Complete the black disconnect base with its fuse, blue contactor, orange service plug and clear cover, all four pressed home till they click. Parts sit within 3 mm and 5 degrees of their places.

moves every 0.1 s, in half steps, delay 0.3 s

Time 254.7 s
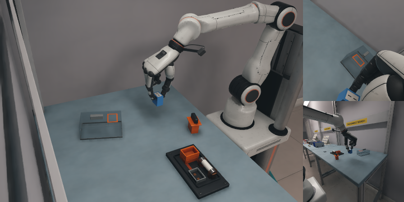C533 R515645486500600500411500455010t521544676i523587678m509564589r486560580l469559573e640576539

R540496397497502499500
R538494402
R539494400
R538494398497500499500
R539496400t503516495
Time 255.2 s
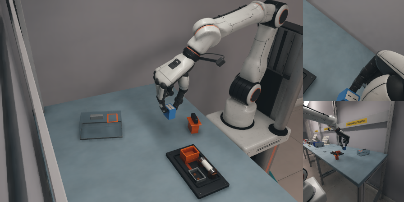C533 R525642458499600501410500457010t521544676i523587678m509564589r486560580l469559573e632575543

R539494402497502499500
R538498402
R537504400
R536518408499500498500
R532534420
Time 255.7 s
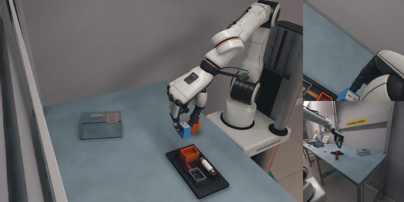C533 R535641430499600501409500459010t522543676i523587678m509564589r486560580l469559573e621574534

R520550447497500499500
R509558476
R502550495
R499536503
R500516504
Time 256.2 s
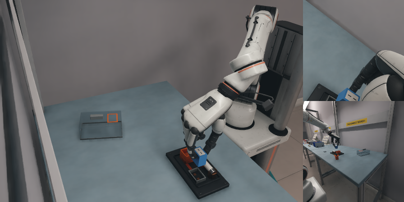C533 R544648406500600502409501460010t523543676i523587678m509564589r486560580l469559573e614575518

hold
R499496503
hold
hold
hold
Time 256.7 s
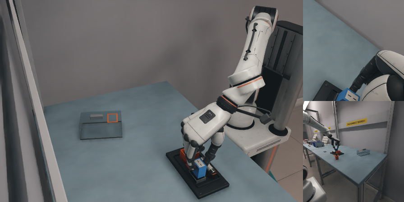C533 R544657405500600500409500459010t523543676i523587678m509564589r486560580l469559573e613575517

R500498504
hold
R500496504
hold
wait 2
R500500504499496503500
